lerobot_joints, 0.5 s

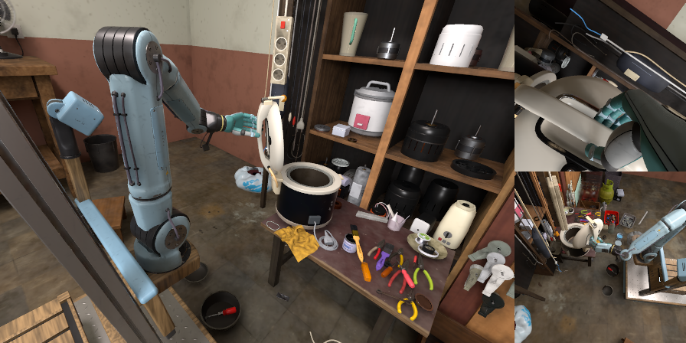R joints -8 -5 28 135 -105 57 46, 765 19 766, 52 -84 -16, 84 53 -5, 30, tips 15 23 124, 21 69 126, 4 68 125, -13 67 122, -27 66 110. Torso joints 150. Camera 84 -601 1078, 66 59 -46, 69 -72 7
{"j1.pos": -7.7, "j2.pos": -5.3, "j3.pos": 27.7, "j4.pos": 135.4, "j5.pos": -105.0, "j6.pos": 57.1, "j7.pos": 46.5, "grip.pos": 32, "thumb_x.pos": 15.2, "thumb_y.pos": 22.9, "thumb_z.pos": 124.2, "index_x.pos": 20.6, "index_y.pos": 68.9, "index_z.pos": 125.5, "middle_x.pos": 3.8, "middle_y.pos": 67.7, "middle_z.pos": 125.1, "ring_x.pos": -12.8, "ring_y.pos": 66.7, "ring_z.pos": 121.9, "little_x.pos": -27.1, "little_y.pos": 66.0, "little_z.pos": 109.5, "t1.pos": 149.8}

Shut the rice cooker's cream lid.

{"j1.pos": -3.2, "j2.pos": -7.4, "j3.pos": 18.3, "j4.pos": 123.4, "j5.pos": -80.4, "j6.pos": 34.9, "j7.pos": 20.8, "grip.pos": 16, "thumb_x.pos": 18.9, "thumb_y.pos": 62.8, "thumb_z.pos": 108.2, "index_x.pos": 19.7, "index_y.pos": 46.1, "index_z.pos": 117.5, "middle_x.pos": 4.1, "middle_y.pos": 56.0, "middle_z.pos": 121.2, "ring_x.pos": -12.4, "ring_y.pos": 59.0, "ring_z.pos": 119.4, "little_x.pos": -27.1, "little_y.pos": 63.8, "little_z.pos": 109.0, "t1.pos": 149.8}
